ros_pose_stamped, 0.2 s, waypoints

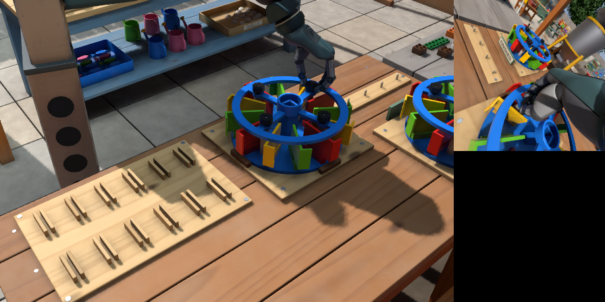R 449 -371 106, -1 -1 -100, 72 -70 0, 17, tips 13 30 124, 18 62 125, 2 63 125. Base. Camera -49 -1188 680, 26 73 -64, 94 -34 0
pose: {position: {x: 0.4489, y: -0.3712, z: 0.1061}, orientation: {x: 0.921, y: 0.389, z: -0.007, w: 0.004}}
gripper: {position: 0.0173}
thumb: {thumb_x: 0.0130, thumb_y: 0.0300, thumb_z: 0.1237}
index: {index_x: 0.0183, index_y: 0.0615, index_z: 0.1249}
middle: {middle_x: 0.0017, middle_y: 0.0630, middle_z: 0.1254}
base: {forward: 0.0000, left: 0.0000, turn_left: 0.000}

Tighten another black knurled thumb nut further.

pose: {position: {x: 0.4442, y: -0.3766, z: 0.1070}, orientation: {x: 0.943, y: 0.332, z: 0.030, w: -0.009}}
gripper: {position: 0.0020}
thumb: {thumb_x: 0.0213, thumb_y: 0.0658, thumb_z: 0.1066}
index: {index_x: 0.0202, index_y: 0.0370, index_z: 0.1140}
middle: {middle_x: 0.0045, middle_y: 0.0479, middle_z: 0.1188}
base: {forward: -0.0001, left: 0.0000, turn_left: -0.001}
